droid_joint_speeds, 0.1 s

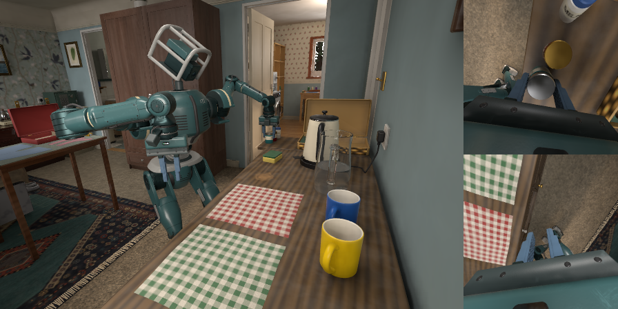R joints 103 57 -90 100 -82 99 -102, 462 -290 132, 1 0 -100, -57 -82 -1, 25. L joints 61 136 -77 133 93 -73 115, 140 512 45, -6 11 -99, 91 42 -1, 47. Torso joints 321. Base. Camera 1073 -568 413, -73 61 -32, 65 76 -4

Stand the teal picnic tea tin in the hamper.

[0.01, 0.02, 0.01, 0.00, 0.01, 0.01, -0.01, 0.77, 0.16, 0.23, 0.77, -0.06, 0.62, -0.70, -0.27, 0.60, -0.007, 0.000, 0.000, 0.00]
